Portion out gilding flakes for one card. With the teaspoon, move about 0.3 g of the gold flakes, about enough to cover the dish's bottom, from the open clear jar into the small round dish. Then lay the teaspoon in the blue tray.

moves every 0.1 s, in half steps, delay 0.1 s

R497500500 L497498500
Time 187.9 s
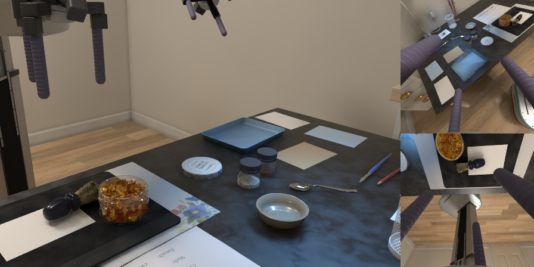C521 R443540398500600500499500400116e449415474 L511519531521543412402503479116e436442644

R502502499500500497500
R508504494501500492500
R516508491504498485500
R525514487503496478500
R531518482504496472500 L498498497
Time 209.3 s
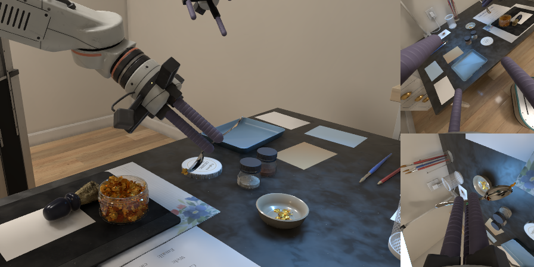C521 R506557383578558475437572471013e376482362 L511520530520543412402503479116e436442644

R407510502502498493500
R418520501506498498500
R440526500507498502500
R463522500
R483512500
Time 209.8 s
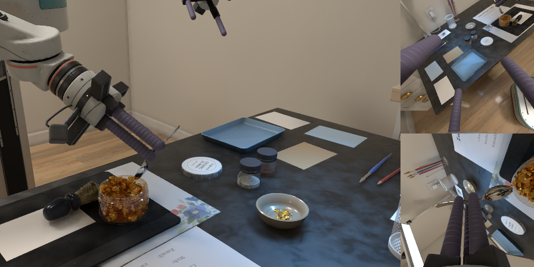C521 R484562383580556479440575473012e352480368 L511519530521543412402503479116e436442644

R494502502501500502500
hold
hold
hold
hold
R498500501
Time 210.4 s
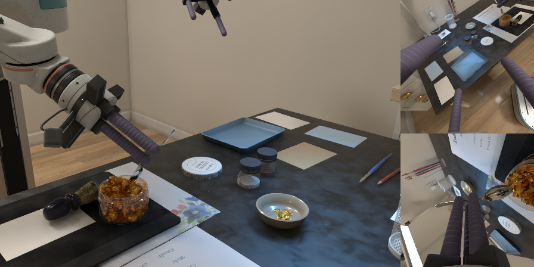C521 R484563383579557479439575473012e351480368 L511519530521543412402503479116e436442644

R497512502
R494526502497498500500
R492532503498498501500
R491532504
R489532506502500503500
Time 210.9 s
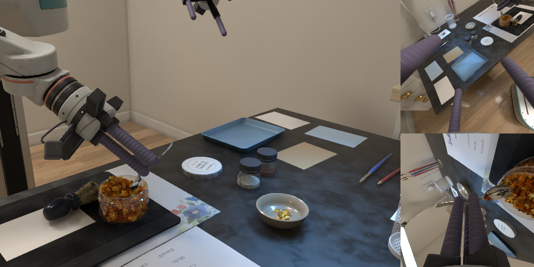C521 R483569383579557479439574472012e353481367 L511519530521543412402503479116e436442644

R486532505503500508500
R485528506505500514500
R483526508508500521500
R486518505511500524500
R491510504512500526500
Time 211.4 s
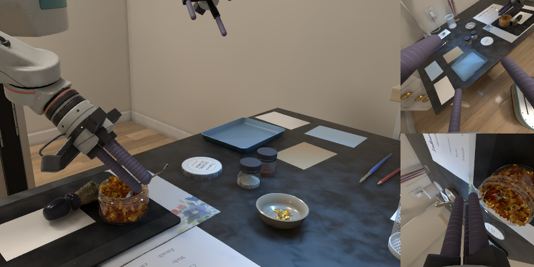C521 R479577385571568483430567476012e357480366 L511519530521543412402503479116e436442644

R494504505512502526500
R495498504511502524500e534472492
R500492503511500524500
R505484504508500521500
R511476504508500517500
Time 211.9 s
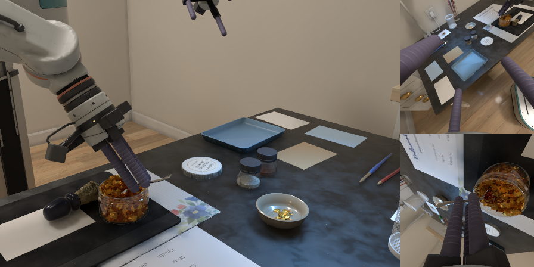C521 R479577385552585491415550482012e366473364 L511520530521543412402503479116e436442644

R511474502505500514500
R510476500505500514500
R508486501510500520500
R508498501512500526500
R507508502513500530500
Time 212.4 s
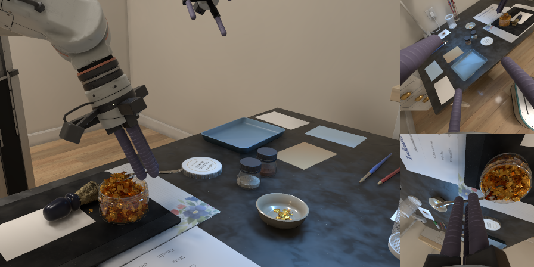C521 R482573385539592497409538485012e370473363 L511519530521543412402503479116e436442644

R504512502515500534500
R501514502515500534500
R497514502515500534500
R495514504514500532500
R495512504511500529500
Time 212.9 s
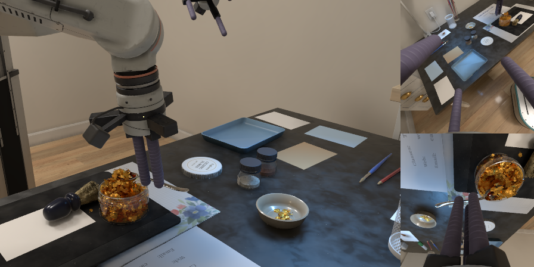C521 R483577386508599510401509488012e385479361 L511519530521544412402503479116e436441644

R495510504508500521500
R500504503505500514500
R516488501
R540472500
R564470499
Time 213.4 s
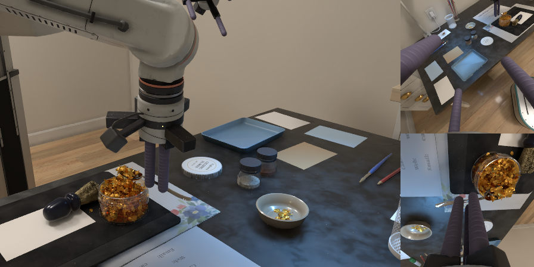C521 R485577386494599516401496489012e395483362 L511519530521544412402503479116e436441644

R580478498
R589488499499500498500e576528518
R589494499498500497500e579530523
R586496498e576528528
R586496498496498495500e581518532
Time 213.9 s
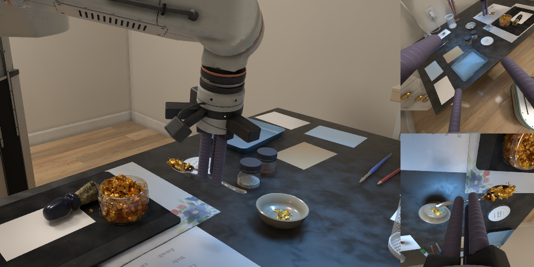C521 R508574385495599516401496488012e413489366 L511520530521544412402503479116e436442644

R589498499496498495500e577514537
R590494498497500492500e580514540
R589498499497500492500e579514546
R588504497496500491500
R585518497496500491500
